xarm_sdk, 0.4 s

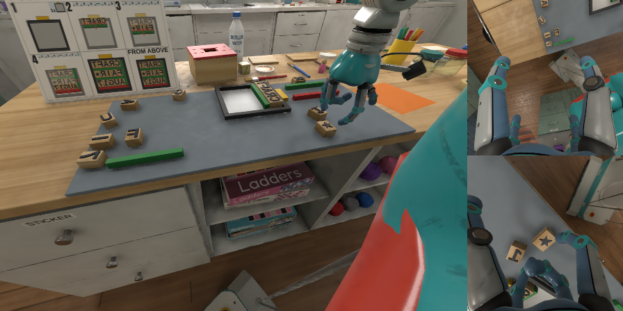R 243 -459 66, 0 1 -100, 46 89 1, 68, tips 0 -98 105, 30 0 124, 0 -17 79, -30 0 123. L 487 63 540, -1 0 -100, 0 -100 0, 126, tips 0 73 123, 73 0 123, 0 -73 123, -73 0 123. Base. Head -42 45. Camera 137 -54 275, 53 -47 -71, -67 -74 0
right.set_servo_cartesian([243.4, -459.3, 65.8, 179.6, -0.2, 152.6])
right.set_gripper_position(456)
right.move_thumb(0.0, -98.3, 105.2)
right.move_index(29.9, 0.0, 123.6)
right.move_middle(0.0, -17.2, 79.1)
right.move_ring(-30.0, 0.0, 123.2)
left.set_servo_cartesian([487.5, 63.0, 540.1, -180.0, 0.3, 0.1])
left.set_gripper_position(850)
left.move_thumb(0.0, 72.7, 123.1)
left.move_index(72.8, 0.0, 123.1)
left.move_middle(0.0, -72.8, 123.1)
left.move_ring(-72.8, 0.0, 123.1)
base.move(0.0, 0.0, 0.0)
head.move(-41.9, 44.9)

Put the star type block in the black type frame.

right.set_servo_cartesian([246.3, -458.6, 45.5, 180.1, -0.4, 152.1])
right.set_gripper_position(457)
right.move_thumb(0.0, -97.6, 105.2)
right.move_index(30.2, 0.0, 123.7)
right.move_middle(0.0, -17.3, 78.9)
right.move_ring(-30.1, 0.0, 123.2)
left.set_servo_cartesian([487.6, 62.9, 540.0, -180.0, 0.3, 0.1])
